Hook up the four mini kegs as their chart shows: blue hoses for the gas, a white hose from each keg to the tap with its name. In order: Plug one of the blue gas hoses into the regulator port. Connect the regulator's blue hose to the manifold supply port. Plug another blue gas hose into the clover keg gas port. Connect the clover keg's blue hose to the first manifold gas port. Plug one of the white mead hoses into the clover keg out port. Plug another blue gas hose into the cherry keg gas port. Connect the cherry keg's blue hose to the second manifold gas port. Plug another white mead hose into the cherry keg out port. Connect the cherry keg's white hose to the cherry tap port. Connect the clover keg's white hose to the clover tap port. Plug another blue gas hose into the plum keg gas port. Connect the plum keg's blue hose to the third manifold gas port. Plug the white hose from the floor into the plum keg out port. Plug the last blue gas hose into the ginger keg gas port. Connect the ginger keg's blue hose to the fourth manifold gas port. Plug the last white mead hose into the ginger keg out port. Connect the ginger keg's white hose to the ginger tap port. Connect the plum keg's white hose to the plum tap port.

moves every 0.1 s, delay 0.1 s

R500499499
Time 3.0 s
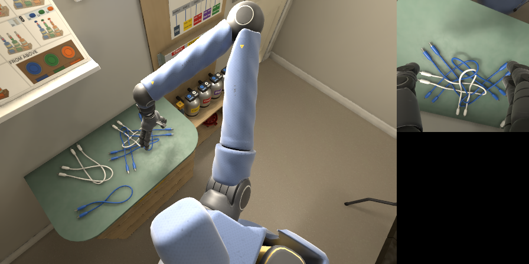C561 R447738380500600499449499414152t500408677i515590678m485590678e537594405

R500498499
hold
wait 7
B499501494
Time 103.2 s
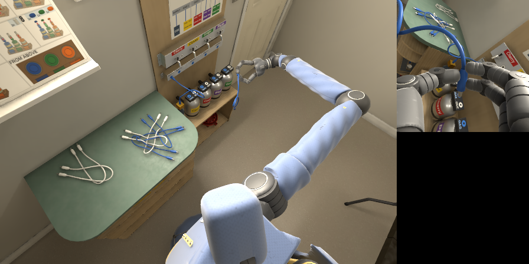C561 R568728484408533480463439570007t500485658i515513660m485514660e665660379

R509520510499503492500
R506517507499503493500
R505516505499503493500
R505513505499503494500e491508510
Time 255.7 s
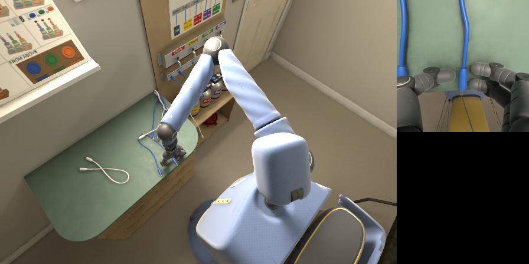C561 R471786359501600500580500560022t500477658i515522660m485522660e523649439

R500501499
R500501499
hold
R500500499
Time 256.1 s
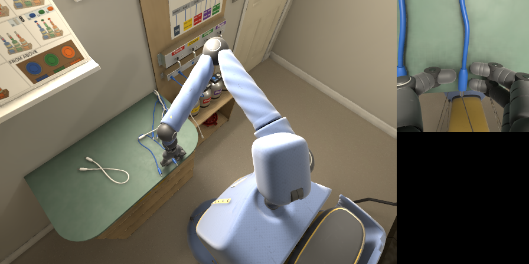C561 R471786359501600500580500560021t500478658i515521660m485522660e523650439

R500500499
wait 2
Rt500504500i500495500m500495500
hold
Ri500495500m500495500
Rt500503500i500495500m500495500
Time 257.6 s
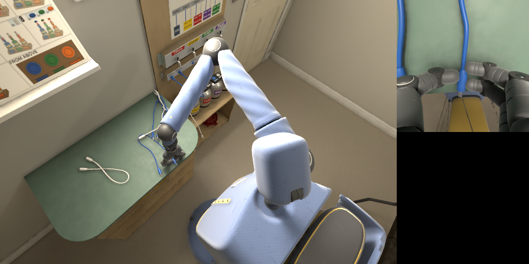C561 R471787359501600500580500560007t500484657i515512659m485514659e523650439

Rt500516491
Rm500485493
hold
hold
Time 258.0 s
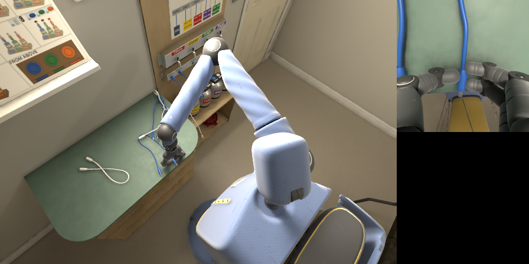C561 R471787359501600500580500560007t500484658i515512660m485514660e523650439

R500499499
R500497499
R500489499
R500478498
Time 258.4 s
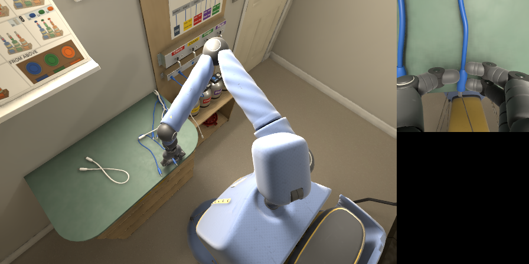C561 R471785359501600499580500560007t500484658i515512660m485514660e524649439

R500464499
R500452500500501500500e517466500
R501447503497505501500e530465504
R501446505494510501500
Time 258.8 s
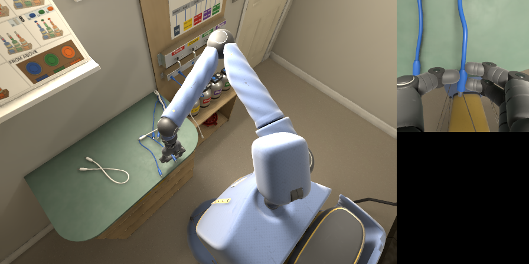C561 R471770360500600499581501559007t500484658i515512660m485514660e527640439

R502450507490517502500
R503453509487522503500
R504455512484526502500
R503455513483528502500e574507521
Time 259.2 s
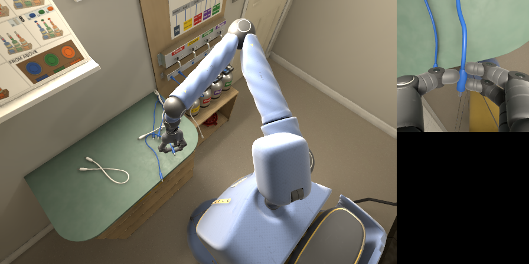C561 R472748364494598482594512531007t500484658i515512660m485514660e556632448

R503456513482528500500e572511518
R503457512480528499500e569515514
R503457513479527498500
R503457514479526497500
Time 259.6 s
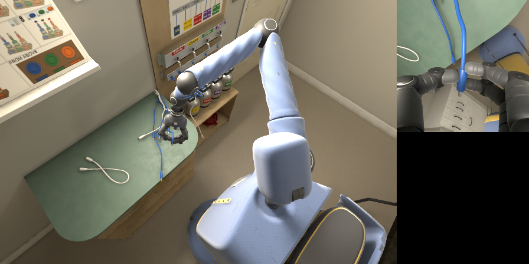C561 R473732368485592464599514493007t500484658i515512660m485514660e577635453

R504457514478525495500
R503457513477525493500
R503457513476524492500e546521500
R503458513476522491500
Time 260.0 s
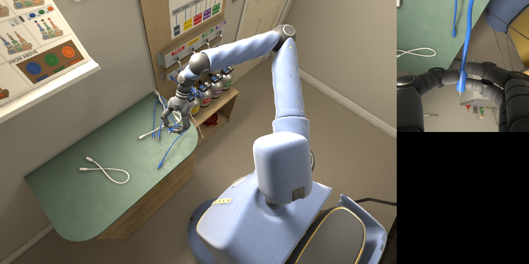C561 R475711375475578442588494453007t500484658i515512660m485514660e604644456

R503458513476521490500
R503458513475520489500
R503458513474518488500
R502458513473517487500e528526498
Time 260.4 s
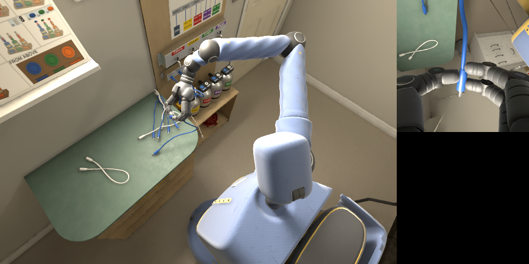C561 R476693380467560427568462438007t500484658i515512660m485514660e618653456

R502458512473515486500e524525498
R502458512472514485500e522528498
R502458512472512484500e519529499
R502458513471511484500e517530497
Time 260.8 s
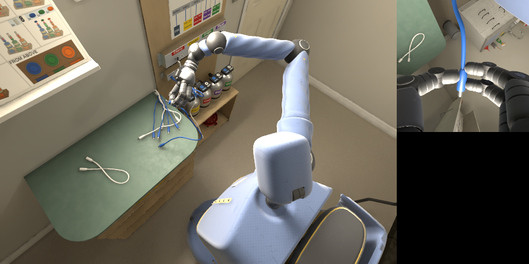C561 R477675386463539416543427447007t500484658i515512660m485514660e626663456

R502458513471509483500e514532499
R502458512471508483500
R502459511471506483500
R502458511470504483500
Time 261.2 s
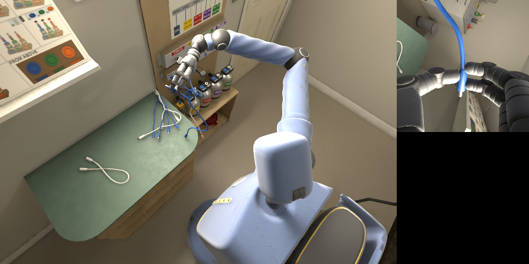C561 R478657391459516410516404476007t500484658i515512660m485514660e630674455

R501459510471502483500
R500462509473501484500
R500470507477500487500
R501478505482500491500
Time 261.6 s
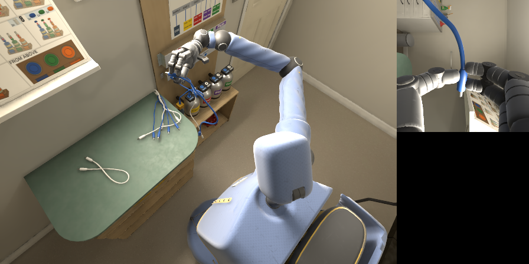C561 R479643395459496409493400507007t500484658i515512660m485514660e629685455

R500487502489500495500
R499494501
R498498499498500500500
hold
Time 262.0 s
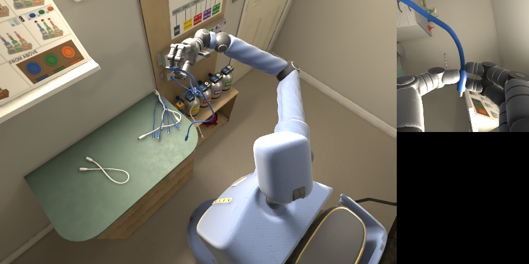C561 R480638397458488410487403519007t500484658i515512660m485514660e628692455

hold
hold
hold
hold
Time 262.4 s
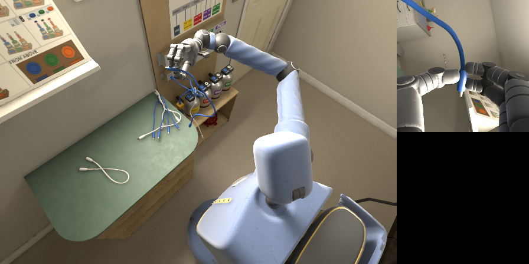C561 R479638397458487410487403520007t500484658i515512660m485514660e628693455

R502499501
R506499504e508498498
R511499508500501500500e514498496
R515499512500502501500e519500494
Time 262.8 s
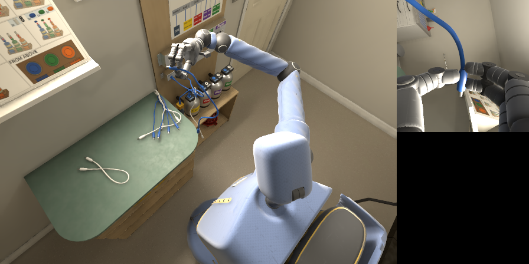C561 R482638399458487410487403520007t500484658i515512660m485514660e631692454

R520500517501504503500e530499490
R524503522501507505500e538500486
R530504527502511508500
R535506532503514510500
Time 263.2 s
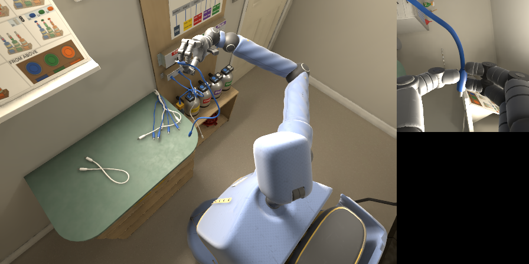C561 R491640409450485415496402520007t500484658i515512660m485514660e646691449

R541506537503515511500
R544507540502515511500
R547507543501515512500
R548507545501514513500
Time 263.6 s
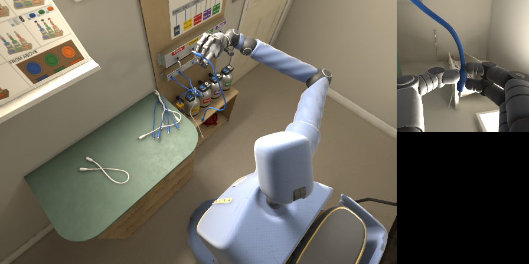C561 R509643427435478427516402515007t500484658i515512660m485514660e671687436

R549508547501514513500
R548508547500514513500
R548507546499514514500
R548508546499513515500
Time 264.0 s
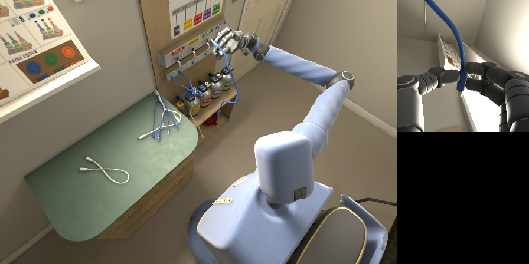C561 R528646448426466442536407509007t500484658i515512660m485514660e687678425

R547508545498512515500
R545508543498512516500
R541508538497512516500
R537510533497511515500
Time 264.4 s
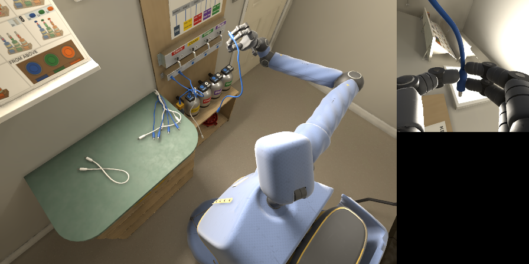C561 R545649466425451455553415503007t500484658i515512660m485514660e690675422

R533515527495507509500
R529522522493503501500
R525529517491497491500
R521536512489493483500
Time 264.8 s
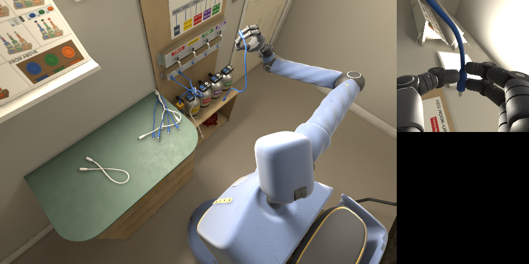C561 R558656478424444467559419504007t500484658i515512660m485514660e691675421

R517541507487491477500e508492492
R513543502485491474500
R509542497484492473500
R507543494484494472500
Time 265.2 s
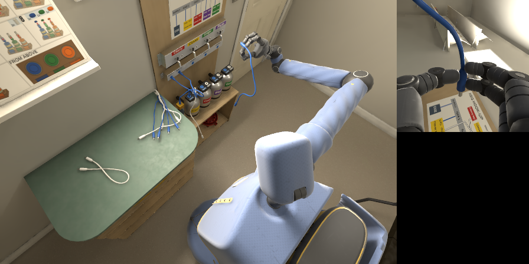C561 R565677481412468465522407529007t500484658i515512660m485514660e696667416

R507543493484496472500
R507542492484498472500
R506542492484501472500
R506542492484503472500
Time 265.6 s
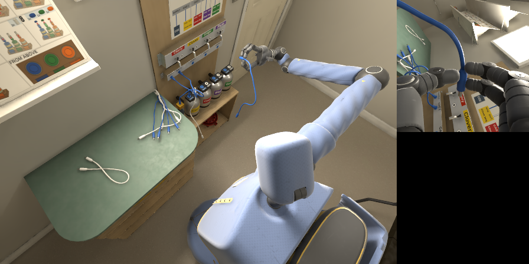C561 R567694479407492465490413548007t500484658i515512660m485514660e699657411

R507542492484505473500
R507542492484507473500
R506543492484509473500
R506542492484511473500
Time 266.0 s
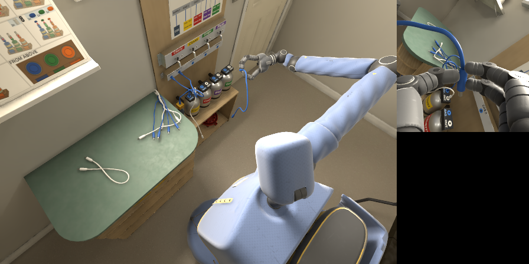C561 R570713477406520471465435568007t500484658i515512660m485514660e698639406

R505543495484513474500
R504544499485516474500e479467506
R502546505486518476500e479477511
R501546511487519479500e482491515
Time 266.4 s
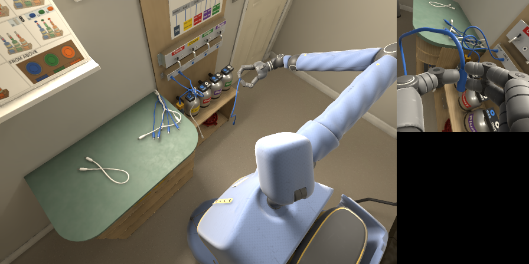C561 R571736477415550482464470588007t500484658i515512660m485514660e689621407

R498545517490518489500e494518517
R496541523494516499500e505539517
R494539530498514511500e508558521
R491535533501513519500e505569525
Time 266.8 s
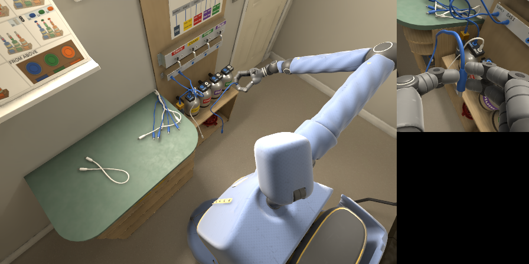C561 R569754487414552495484482597007t500484658i515512660m485514660e688633414

R489531531502511522500e503575523
R487525529503509521500e503580519
R486522526503507520500e504585512
R485519525502506518500
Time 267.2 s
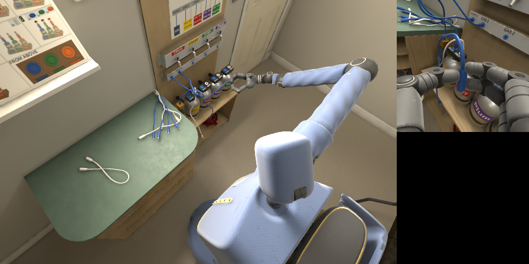C561 R564766500404526507501479598007t500484658i515512660m485514660e689662422

R484518523500506516500
R481516523500505514500
R475514524498504512500e495587493
R470513525496503510500
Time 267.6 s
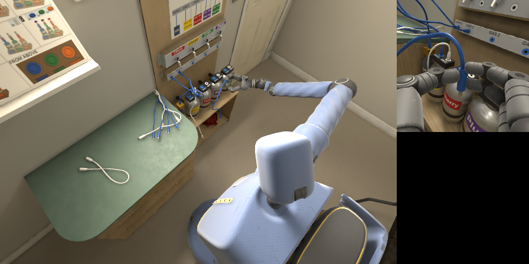C561 R556773510401507512511483598007t500484658i515512660m485514660e690695420

R467511522494502507500
R463507517493500505500
R461505511494500503500
R460504506495500501500
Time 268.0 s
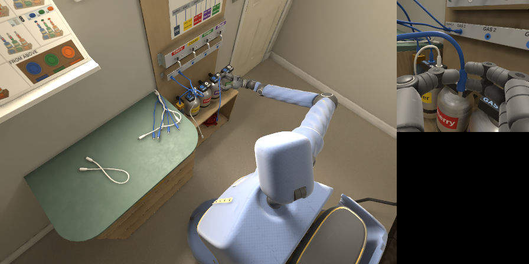C561 R544778517401501512512492599007t500484658i515512660m485514660e684714420

R461501502497500500500
R463499499499499499500
R467499498500499498500
R471498498500499498500e484508509
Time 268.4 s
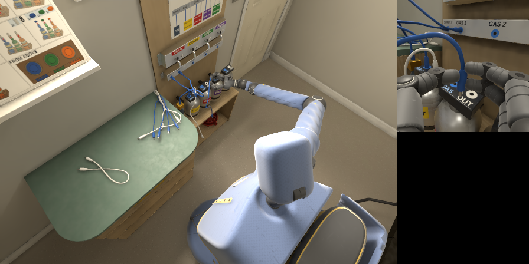C561 R526779518401502511510496599007t500484658i515512660m485514660e674726424

R476498496500499498500e486506508
R480497496e489505506
R485498496
R488497497
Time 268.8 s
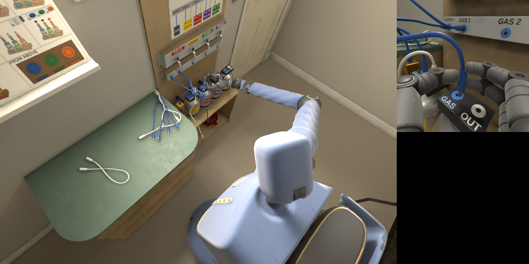C561 R517779517401503510509496599007t500484658i515512660m485514660e670727426

R491498497
R494498497
R497498498
hold
